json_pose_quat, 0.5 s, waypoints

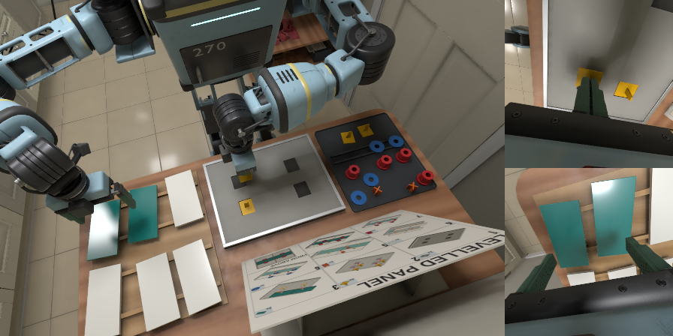R 464 -402 107, 1 0 -100, 2 100 0, 110. L 443 -64 64, 0 0 -100, 100 -2 0, 1. Base. Camera 811 -108 701, -50 9 -86, 30 95 -7
{"right": {"position": [0.464, -0.402, 0.107], "rotation": [0.007, 0.008, 1.000, 0.001], "gripper": 0.110}, "left": {"position": [0.443, -0.064, 0.064], "rotation": [0.000, 0.715, 0.699, -0.002], "gripper": 0.001}, "base": [0.000, 0.000, 0.000]}

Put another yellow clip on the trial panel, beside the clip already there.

{"right": {"position": [0.464, -0.401, 0.107]}, "left": {"position": [0.445, -0.084, 0.050], "rotation": [0.003, 0.710, 0.704, 0.001], "gripper": 0.000}}
